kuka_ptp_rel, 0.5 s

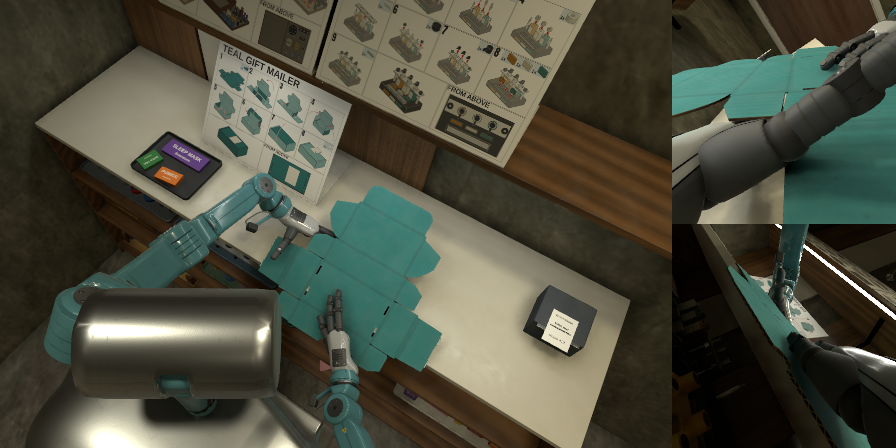R joints 9 20 -55 85 -105 -26 103, 435 -23 739, 75 16 -64, 45 58 67, 30, tips 55 104 74, 26 144 96, 4 154 101. L joints 54 17 -33 34 88 -71 -82, 562 168 771, -8 -25 -96, -33 92 -21, 96, tips 122 0 32, 27 -143 97, 4 -153 102. Torso joints 313. Base. Camera 17 -193 1945, 47 25 -85, 53 -84 5

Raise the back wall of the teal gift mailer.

R: PTP_REL {A1 -6.50, A2 -2.97, A3 10.57, A4 6.96, A5 25.62, A6 11.61, A7 -28.33}
R: GRIP(29.0)
R: SET_thumb({thumb_x 1.3, thumb_y -0.4, thumb_z 0.4})
R: SET_middle({middle_x 0.4, middle_y 0.8, middle_z -1.1})
L: PTP_REL {A1 0.08, A2 -0.05, A3 0.00, A4 -0.20, A5 0.02, A6 -0.01, A7 -0.11}
